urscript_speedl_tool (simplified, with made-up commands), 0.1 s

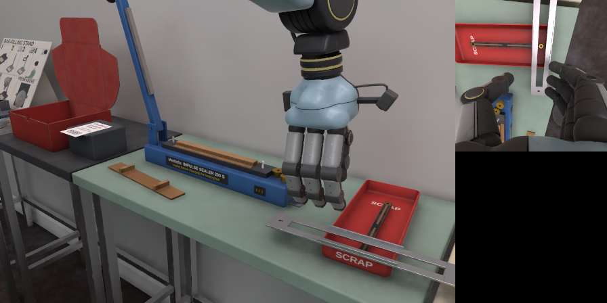R 166 263 563, 15 99 0, -56 9 -82, 66, tips 0 -47 176, 30 42 178, 0 42 178, -30 43 178. Base. Camera 382, 0 35 94, 100 0 0

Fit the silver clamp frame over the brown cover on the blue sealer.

speedl(in_tool([0.140, 0.059, 0.078, -0.21, -0.25, -0.01]), a=5)
rq_move(147)
set_thumb([0.000, 0.026, 0.000])
set_index([0.000, 0.000, 0.000])
set_middle([0.000, 0.000, 0.000])
set_ring([0.000, 0.000, 0.000])
set_base([0.000, 0.000, 0.00])
